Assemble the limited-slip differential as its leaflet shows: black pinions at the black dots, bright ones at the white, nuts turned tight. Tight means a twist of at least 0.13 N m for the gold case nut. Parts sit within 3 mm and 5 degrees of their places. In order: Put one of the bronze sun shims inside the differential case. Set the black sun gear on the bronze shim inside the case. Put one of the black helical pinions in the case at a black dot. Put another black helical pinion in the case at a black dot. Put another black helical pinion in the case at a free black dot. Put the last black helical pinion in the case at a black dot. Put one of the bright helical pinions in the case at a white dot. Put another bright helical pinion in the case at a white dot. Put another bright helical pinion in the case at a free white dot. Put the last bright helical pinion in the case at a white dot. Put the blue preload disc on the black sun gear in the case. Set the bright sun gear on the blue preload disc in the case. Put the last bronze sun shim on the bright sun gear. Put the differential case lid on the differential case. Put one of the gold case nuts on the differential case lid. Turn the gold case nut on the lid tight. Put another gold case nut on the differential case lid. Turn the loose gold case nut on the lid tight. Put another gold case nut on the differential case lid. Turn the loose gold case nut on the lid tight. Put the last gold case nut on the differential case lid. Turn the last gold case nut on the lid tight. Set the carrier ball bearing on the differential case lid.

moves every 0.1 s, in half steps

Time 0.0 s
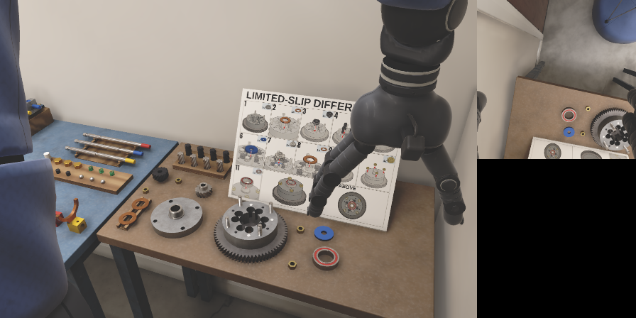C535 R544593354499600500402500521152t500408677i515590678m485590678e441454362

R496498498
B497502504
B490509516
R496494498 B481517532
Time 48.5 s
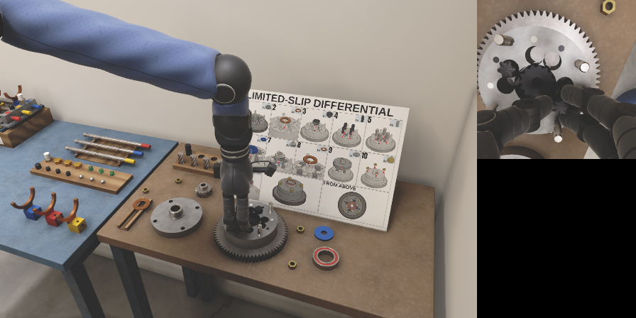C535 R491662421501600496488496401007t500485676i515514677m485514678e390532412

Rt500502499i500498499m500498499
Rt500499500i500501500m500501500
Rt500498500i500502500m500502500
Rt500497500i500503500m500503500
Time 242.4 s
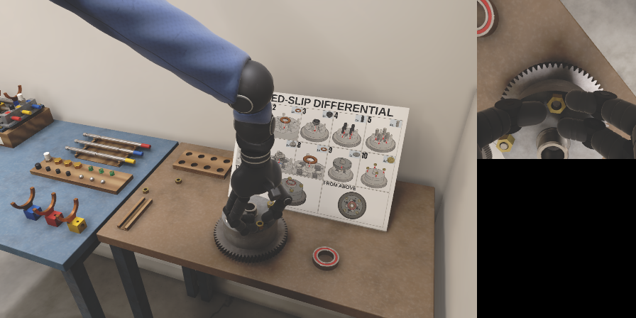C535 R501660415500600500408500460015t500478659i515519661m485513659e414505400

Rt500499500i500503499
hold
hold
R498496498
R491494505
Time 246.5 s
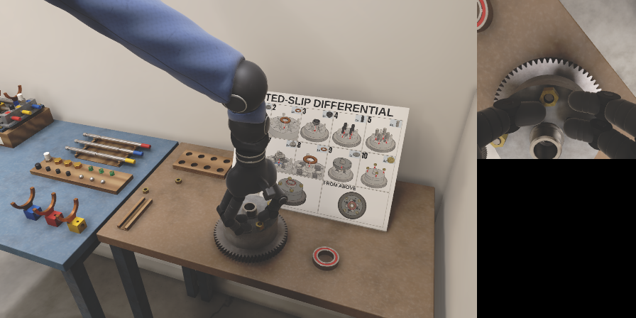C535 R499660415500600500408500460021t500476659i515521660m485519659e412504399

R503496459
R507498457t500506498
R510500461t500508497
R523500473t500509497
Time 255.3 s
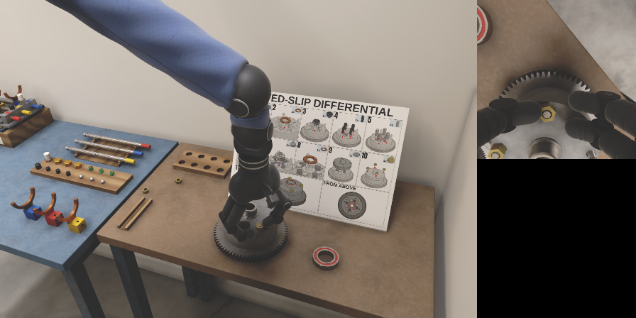C535 R501661411500600500408500460023t500475660i515521660m485520660e414505400

R501498524e516508502
R484498536
R477496515t500501500
R486496483t500499501
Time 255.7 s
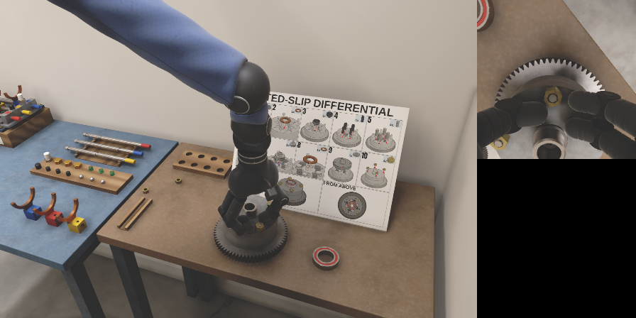C535 R499661416500600499408500460018t500480658i515521660m485520660e413505400

R496496466
R507498459
R515498472t500505498
R516500496t500507497
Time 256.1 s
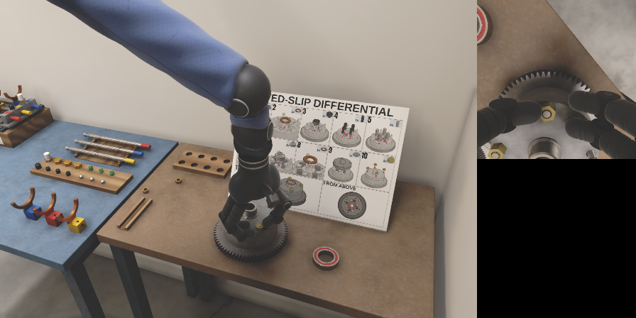C535 R501661411500600500408500460023t500475660i515521660m485520660e414504399

R501500524t500506498
R484498536
R478496517t500501500
R484496484t500499500
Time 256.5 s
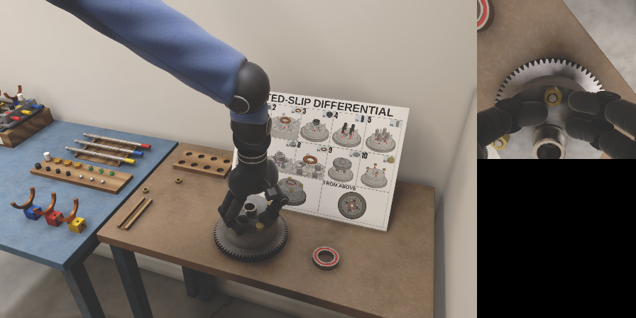C535 R500661416500600500408500460018t500480658i515521660m485520660e413505400

R498496464
R507498459
R517500472
R517500494t500507498e532508502
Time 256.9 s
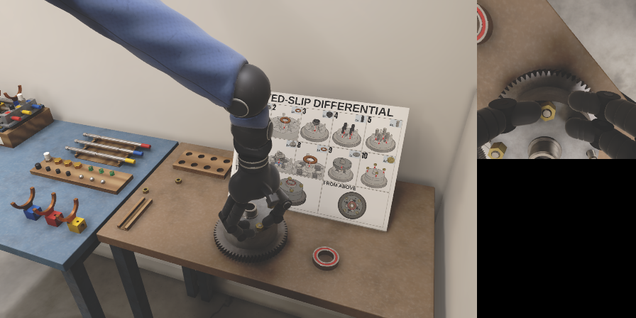C535 R501661411500600500408500460023t500475659i515521660m485520660e413505400

R512500503
hold
Rt500499500
R500496498
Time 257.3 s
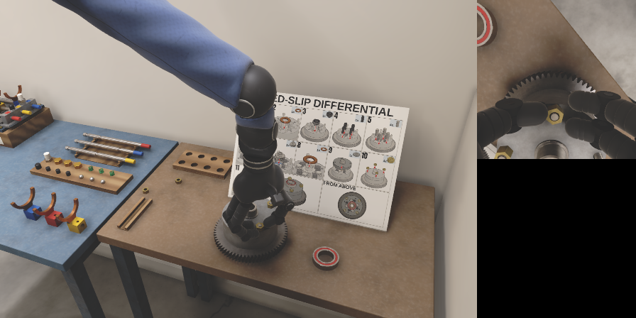C535 R502661412500600500408500460018t500480658i515521660m485520660e416505400

hold
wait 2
R500498498
hold
R500496498
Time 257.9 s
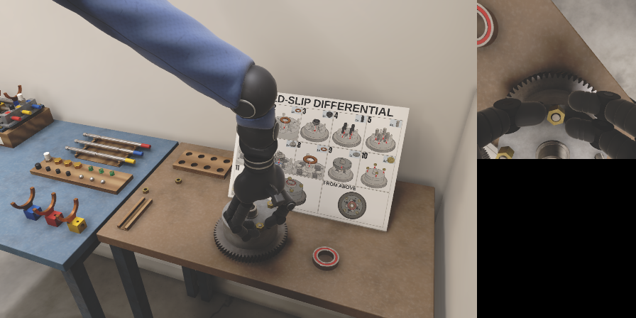C535 R503661412500600500408500460020t500478658i515521660m485520660e416505400

hold
hold
R500496498500486500500
R500496498500470500500
R502498500500444500500
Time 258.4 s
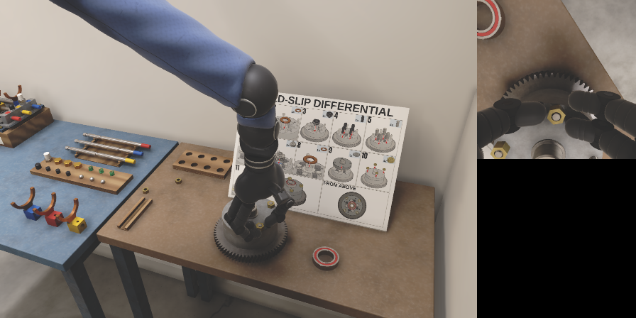C535 R503661412500600500415500447020t500478658i515521660m485520660e415506400

R504498500500424500500
R502496502500414500500e490540521
R502496502500416500500
R502496500502434500500
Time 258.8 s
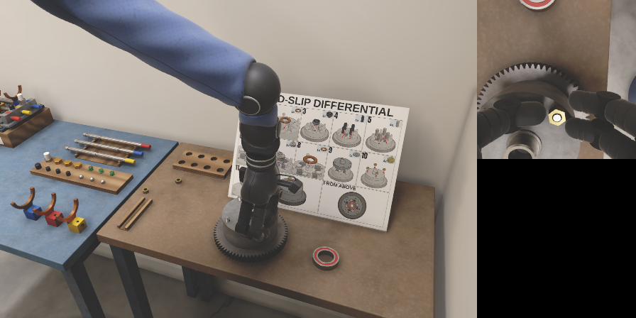C535 R504661413500600499459499409020t500478658i515521660m485520660e411513404

R502498498502458500500
R500496498502478500500
R500496498
hold
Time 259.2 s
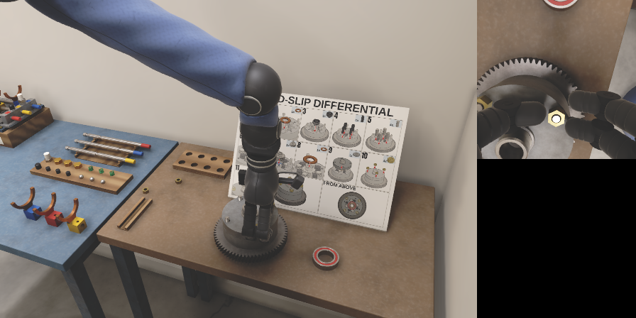C535 R504661413500600500473500404020t500478658i515521660m485520660e410515406

hold
hold
R496498498
hold
hold
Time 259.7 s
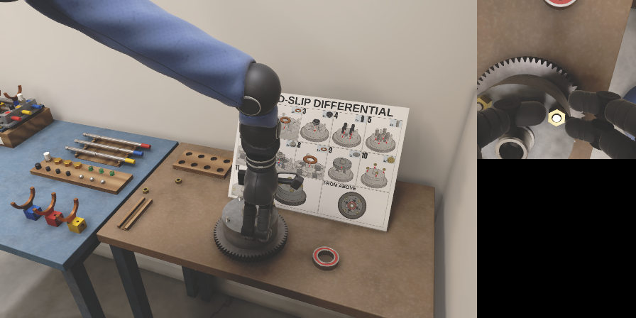C535 R504661413500600500473500404020t500478658i515521660m485520660e410515406

R500496496
hold
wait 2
Rt500505501i500495500m500495500
hold
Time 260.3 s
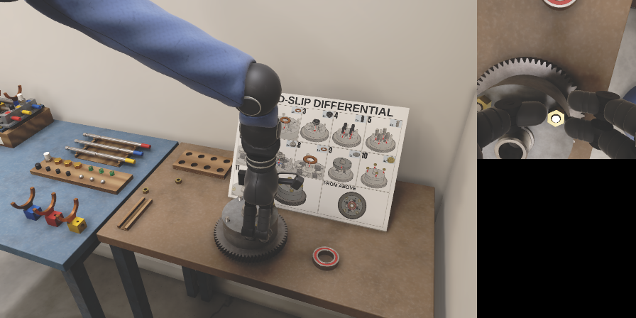C535 R504661413500600500473500404016t500480659i515519660m485518660e410515406

Ri500495500m500495500
Rt500499500i500495500m500499500
Ri500495500
Ri500495500
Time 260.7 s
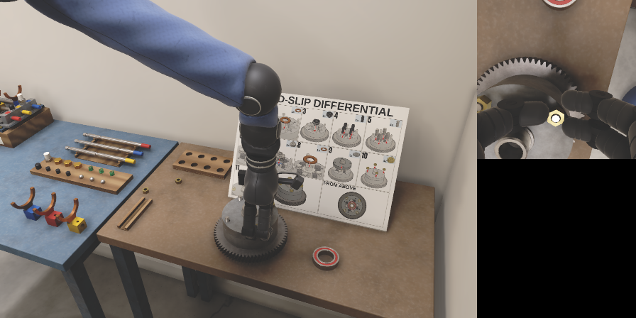C535 R504661413500600500473500404012t500481659i515514660m485517661e410515406

Ri500495500
Ri500495500
Rt500504498i500498498m500497498
Rt500508496i500496497m500493497
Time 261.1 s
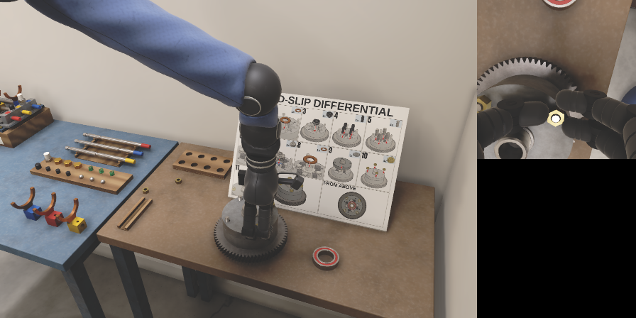C535 R504661413500600500473500404008t500482658i515508659m485516660e410515406

Rt500509495i500496496m500492496
Rt500508497i500496498m500492497
Ri500497499m500491497
Rt500508496m500491496
Rt500510495i500497499m500489495
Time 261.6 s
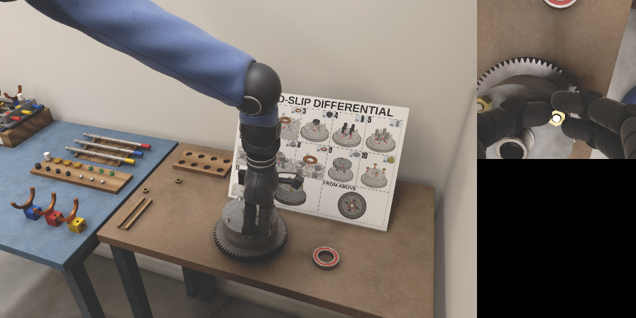C535 R504661413500600500473500404004t500484658i515504657m485516660e410515406

Rt500512493i500496498m500487493
R498498496500504500500t500513492i500495497m500486492
R498498496500508500500t500515491i500495497m500484492
R498498496500516500500t500516490i500496498m500483491
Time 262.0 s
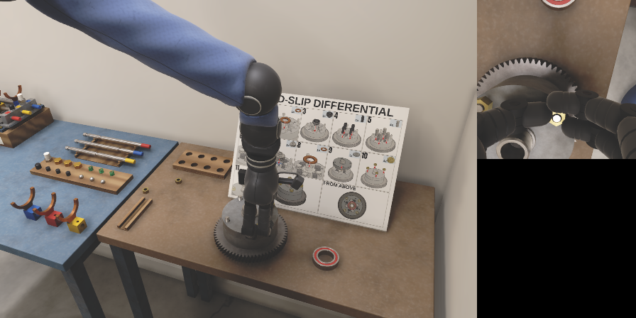C535 R504661413500600500470500405001t500484658i515499654m485516661e410515405

R497498494500526500500i500497498e514494496
R495498494500532500500t500518489i500495498m500480490
R495498494500532500500
R495498494500534500500
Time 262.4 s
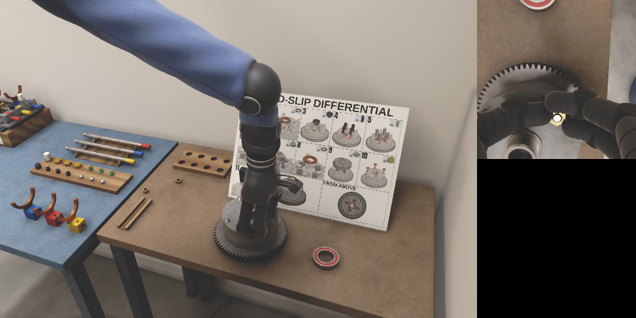C535 R504661413500600500451500413000t500485659i515498655m485517661e412512404

R495498494500534500500
R495498494500534500500
R495498494500532500500
R493498495500532500500e513492494
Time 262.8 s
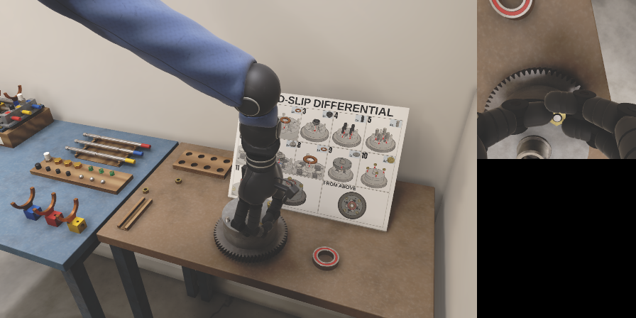C535 R504661412500600500432500426000t500485659i515498655m485517661e413510403

R493498495500534500500
R494498497500532500500
R494498497500528500500
R494498497500522500500
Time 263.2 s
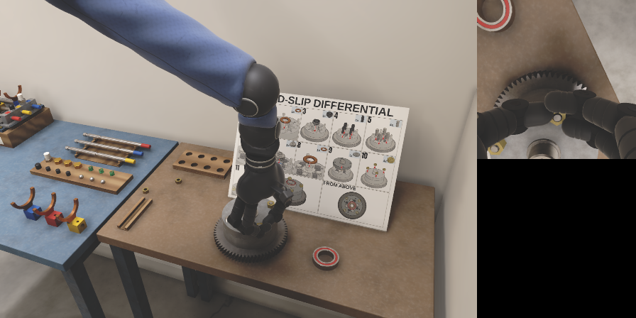C535 R503661412500600500418500443000t500485659i515498655m485517661e415507401

hold
hold
hold
R496496496t500509495i500498499m500489495
R496492496t500500499i500499500m500499500
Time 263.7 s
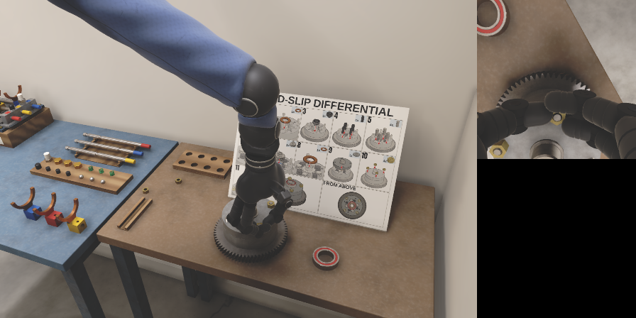C535 R503661412500600499416499446000t500485659i515498655m485517662e415507401

R496486496t500498500i500502500m500501500
R496476498500498498500t500497500i500503500m500503500
R492460503500486498500t500496500i500505500m500505500
R483450514500472500500t500493500i500514502m500508500e481484492
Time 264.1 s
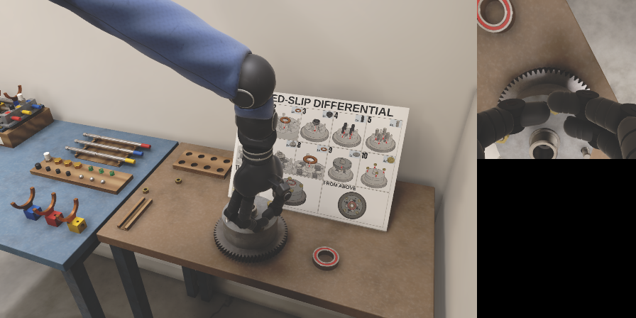C535 R503657412500600499418500443005t500482659i515500655m485519662e412505400

R460470543500458500500t500492499i500520503m500508499e468500502
R438498571500446500500t500495500i500519504m500504499
R421518589500440500500m500500499
R416524596500436500500i500506502
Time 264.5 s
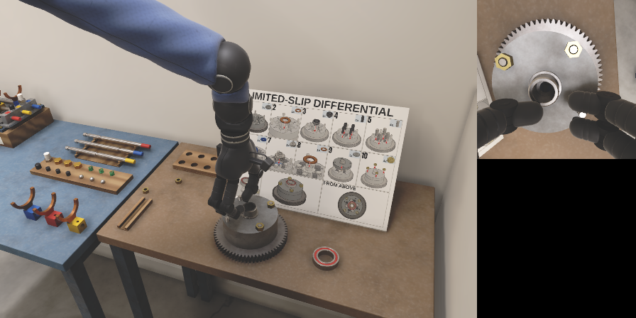C535 R489656428500600499448499415026t500475659i515521659m485525661e401507401

R416524594502432500500i500503501
R414524592502430502500e448550520
R416524592502430502500e454550519
R416524594502430500500e456554519
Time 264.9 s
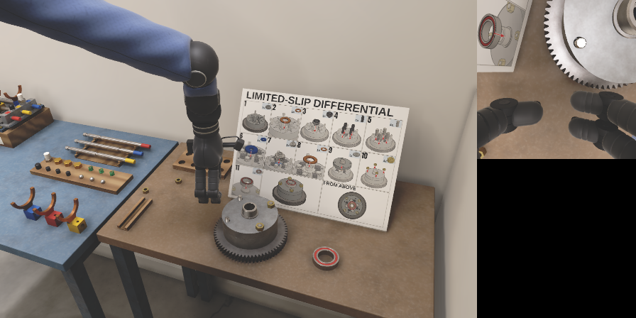C535 R474661446500600499490499401026t500475659i515523660m485524661e387517405

R418524594502430500500
R416524594502430500500
R416524592502436502500
R417524590502442502500
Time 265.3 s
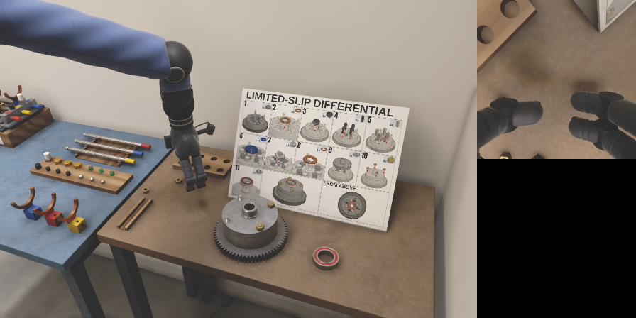C535 R454667468500600499544499410026t500475659i515523660m485524661e376528408

R429524580502446502500e487550513
R443524567502450500500e496550515
R462522540502456500500e497544512
R480518518502464502500
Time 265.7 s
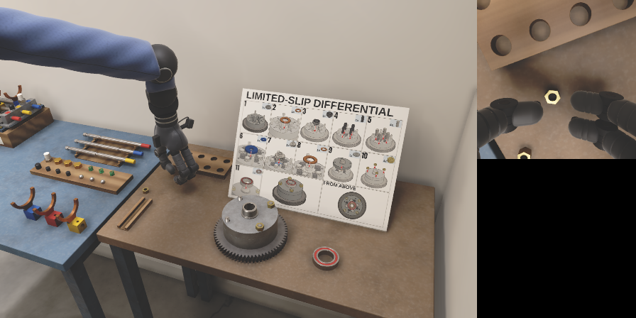C535 R444673481501600499572499431026t500475659i515523660m485524661e372537410

R492506505502480502500
hold
R500496498
hold
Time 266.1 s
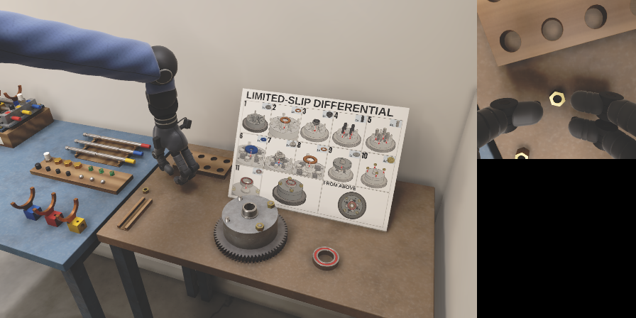C535 R443674481500600500576500435026t500475659i515523660m485524661e372539411

R500498498
R500510496
R500522496
R498526496
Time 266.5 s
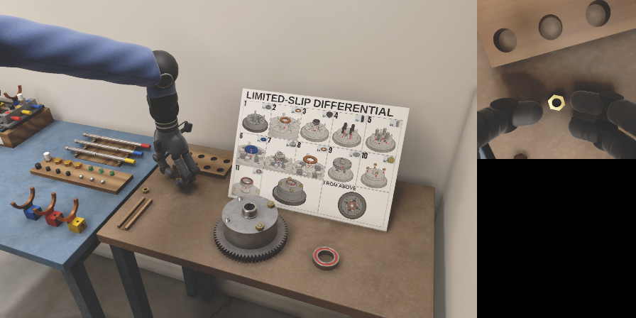C535 R443677481500600500576500435026t500475659i515523660m485524661e372541411

R498520498
hold
R500500496
hold
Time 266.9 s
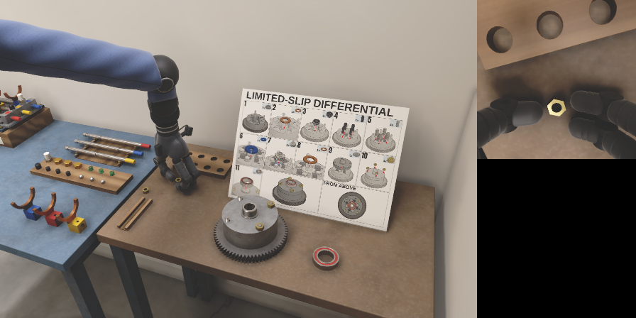C535 R443680481500600500576500435026t500475659i515523660m485524660e372543412

hold
Rt500505500i500496501m500496500
Rt500506500m500495500
R498498498i500495500m500495500
Rt500504500i500495500m500495500
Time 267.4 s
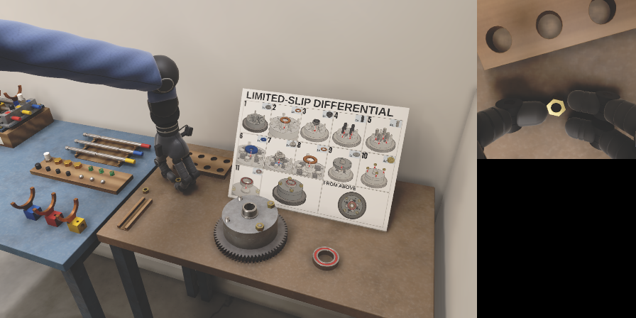C535 R443680481500600500576500435017t500480659i515520660m485519660e372543412

R498500498i500495500m500495500
Rt500503500i500495500m500495500
Rt500503500i500495500m500495500
R500498498t500499500i500500499m500495500
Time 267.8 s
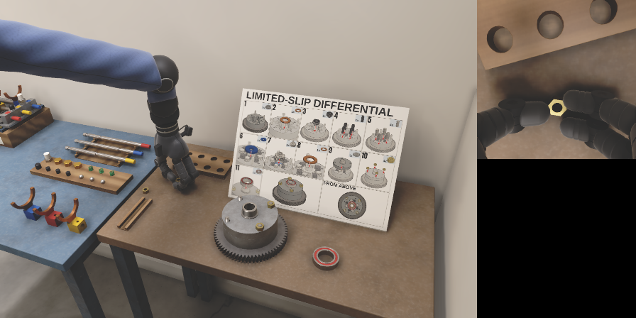C535 R443680481500600500576500435011t500482659i515516660m485515660e372543412

Rm500495500
Rm500495500
Rt500501500i500499500m500500499
R498498496t500503499i500497500m500500499
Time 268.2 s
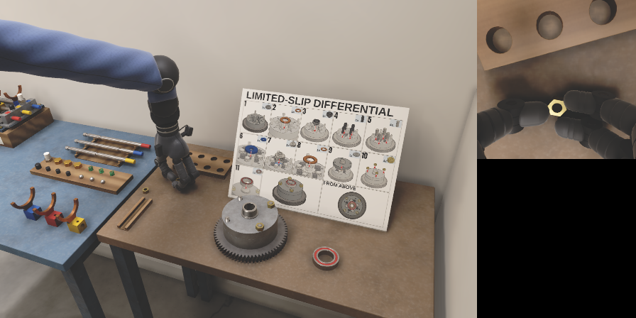C535 R443680481500600500576500435009t500481659i515516660m485509660e372543412

Rt500504498i500496499m500500499
hold
Rt500503499
Rm500499500
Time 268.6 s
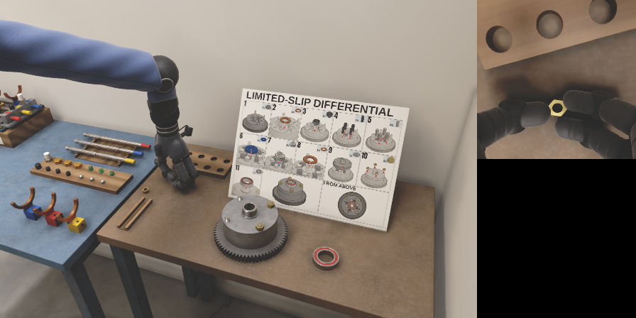C535 R443680481500600500576500435007t500483658i515516660m485509659e372543412

hold
hold
R500488498
R502476496500504500500
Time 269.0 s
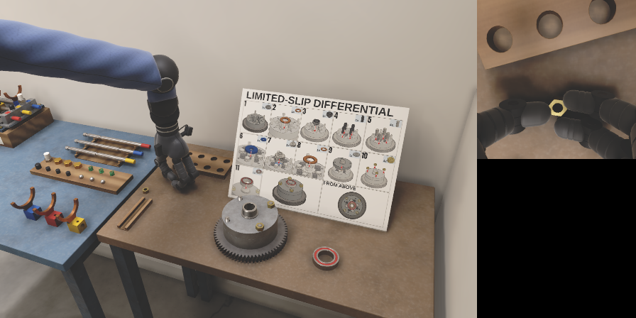C535 R443679481500600500576500435007t500483658i515516660m485509659e372543412

R518464482502526500500
R538458464502548500500
R564450441500558500500
R582448422498558500500t500503499i500495498m500499500e552446494
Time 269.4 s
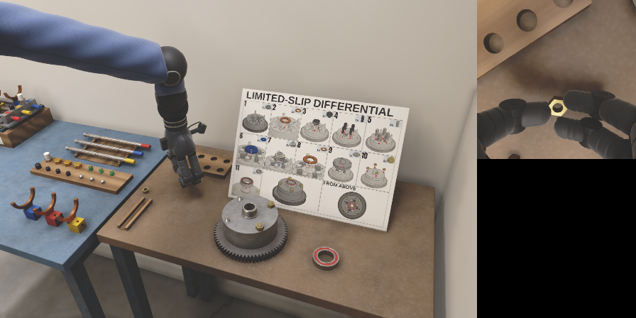C535 R453671472500600500550500414007t500483659i515516660m485509659e375534410

R595446413498566500500e561440491
R599446410500574500500e567440488
R597446413500578500500e571442486
R595446415498578500500e575442484
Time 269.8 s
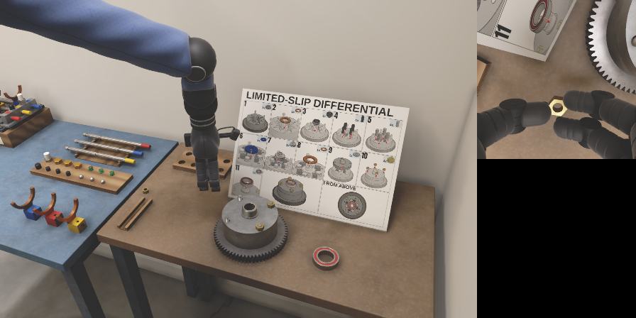C535 R474660454500600501499501400006t500483659i515516660m485508659e387520407

R588450420498572500500e571448484
R577456429498562498500e563458485
R555466448498544498500
R534478466500528500500
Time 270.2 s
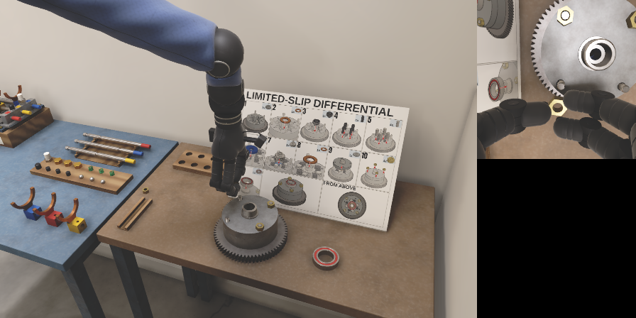C535 R488653441500600500460500408006t500483659i515516660m485508659e399509403

R514488484500514500500
hold
R498496498498500498500
hold
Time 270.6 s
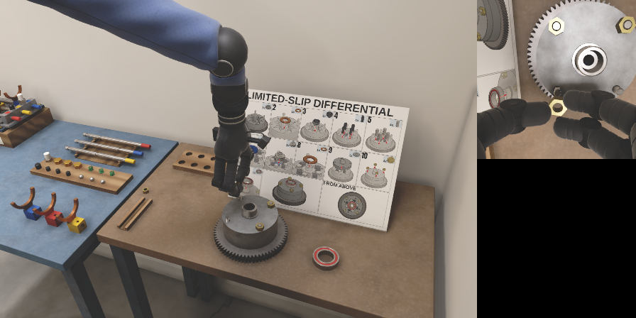C535 R489652440500600500456500410006t500483659i515516660m485508659e400508402

R500498498
R500508498
R500520498
R500528498
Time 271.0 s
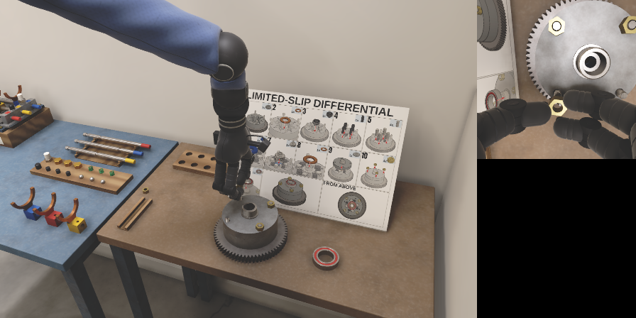C535 R490654440500600500456500410006t500483659i515516660m485508659e401510403

R500526498
R500514496
R498502496
hold
